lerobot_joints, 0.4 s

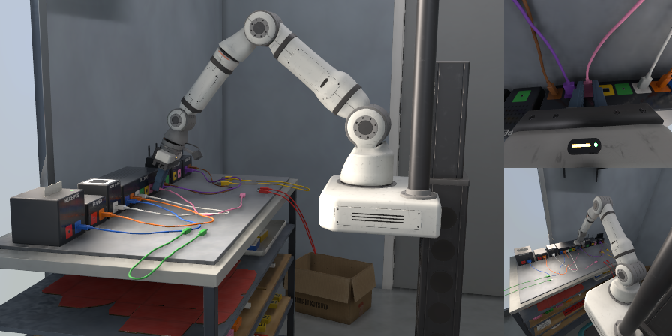R joints 5 43 98 6 17 -10, 701 -45 46, 37 0 -93, -1 100 0, 16. Torso joints 546. Base. Camera -19 1758 434, 22 -96 -17, -97 -23 0
{"j1.pos": 4.6, "j2.pos": 43.5, "j3.pos": 98.3, "j4.pos": 5.8, "j5.pos": 16.9, "j6.pos": -10.5, "grip.pos": 14, "t1.pos": 546.1, "forward.pos": 0.0, "left.pos": 0.0, "turn_left.pos": 0.0}

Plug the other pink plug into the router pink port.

{"j1.pos": 4.6, "j2.pos": 43.2, "j3.pos": 98.2, "j4.pos": 5.5, "j5.pos": 17.4, "j6.pos": -10.3, "grip.pos": 28, "t1.pos": 546.1, "forward.pos": 0.0, "left.pos": 0.0, "turn_left.pos": 0.0}
